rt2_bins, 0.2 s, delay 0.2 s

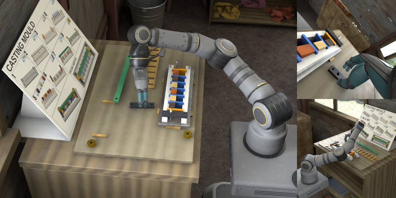R 489 1 48, 0 0 -100, -7 100 0, 32, tips 13 17 104, 20 62 105, 5 62 105. Base. Camera 360 1114 1112, 7 -72 -69, -100 -9 -1

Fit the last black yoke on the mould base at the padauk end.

0 128 128 119 128 128 128 184 128 131 128 128 125 128 128 125 128 128 128 128
